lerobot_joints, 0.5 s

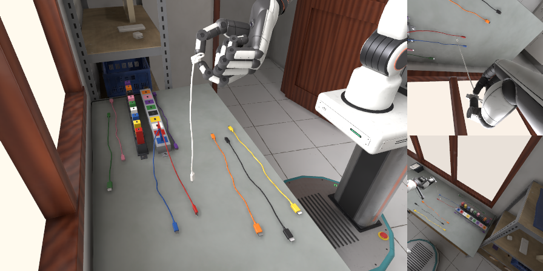R joints -7 -3 114 -140 -23 9, 720 88 421, 99 -9 -13, -6 58 -81, 1, tips 24 49 156, 26 80 158, 9 64 89, -14 61 79, -31 59 72. Torso joints 566. Base. Camera 881 637 651, -25 -76 -61, -95 31 0
{"j1.pos": -6.7, "j2.pos": -2.8, "j3.pos": 113.8, "j4.pos": -139.6, "j5.pos": -22.6, "j6.pos": 9.3, "grip.pos": 1, "thumb_x.pos": 24.5, "thumb_y.pos": 49.2, "thumb_z.pos": 155.7, "index_x.pos": 25.6, "index_y.pos": 79.8, "index_z.pos": 158.1, "middle_x.pos": 9.3, "middle_y.pos": 63.7, "middle_z.pos": 88.9, "ring_x.pos": -14.1, "ring_y.pos": 61.1, "ring_z.pos": 79.5, "little_x.pos": -31.1, "little_y.pos": 59.5, "little_z.pos": 72.2, "t1.pos": 565.9, "forward.pos": 0.0, "left.pos": 0.0, "turn_left.pos": 0.0}

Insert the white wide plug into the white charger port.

{"j1.pos": -5.0, "j2.pos": -4.1, "j3.pos": 117.8, "j4.pos": -117.2, "j5.pos": -19.9, "j6.pos": -25.3, "grip.pos": 0, "thumb_x.pos": 25.9, "thumb_y.pos": 65.0, "thumb_z.pos": 147.8, "index_x.pos": 28.3, "index_y.pos": 66.3, "index_z.pos": 150.4, "middle_x.pos": 9.2, "middle_y.pos": 63.7, "middle_z.pos": 88.8, "ring_x.pos": -14.5, "ring_y.pos": 60.8, "ring_z.pos": 79.5, "little_x.pos": -30.4, "little_y.pos": 59.1, "little_z.pos": 72.7, "t1.pos": 566.0, "forward.pos": -0.1, "left.pos": -0.2, "turn_left.pos": 0.0}
